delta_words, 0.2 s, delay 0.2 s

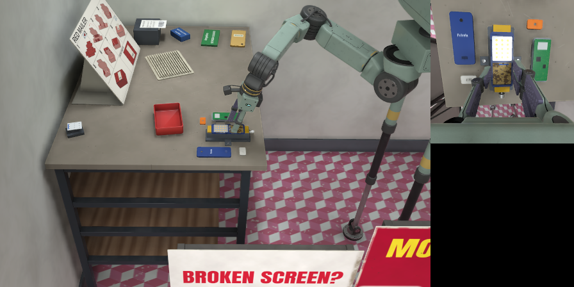R 82 974 1266, -29 95 8, 0 -9 100, 42. Base. Camera 1034, 1 64 76, 100 -1 0

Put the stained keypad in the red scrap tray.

R down 4 tipaway 0
